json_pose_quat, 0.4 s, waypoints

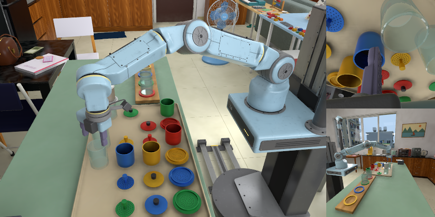R 700 270 934, 1 0 -100, 75 -66 1, 72. Base. Camera 587 881 1428, -9 -84 -54, -99 11 0
{"arm": {"position": [0.700, 0.270, 0.934], "rotation": [0.003, 0.910, 0.414, 0.002], "gripper": 0.072}, "base": [0.000, 0.000, 0.000]}

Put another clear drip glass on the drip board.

{"arm": {"position": [0.701, 0.271, 0.893], "rotation": [0.002, 0.910, 0.415, 0.003]}}
